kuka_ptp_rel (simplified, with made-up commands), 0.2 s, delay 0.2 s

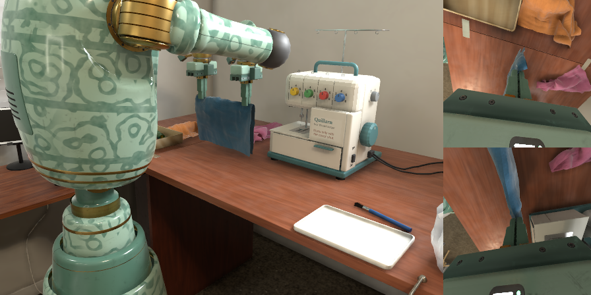R joints 86 7 -79 76 117 -120 6, 513 0 193, 0 -1 -100, 98 21 -1, 2. L joints 86 44 -81 107 120 -114 22, 471 200 191, 0 0 -100, 98 21 0, 2. Torso joints 317. Base. Camera -243 -908 416, 56 77 -31, 81 -59 0

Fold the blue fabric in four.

R: GRIP(3.9)
L: PTP_REL {A1 0.06, A2 -0.13, A3 0.02, A4 -0.28, A5 0.07, A6 -0.06, A7 -0.12}
L: GRIP(3.8)
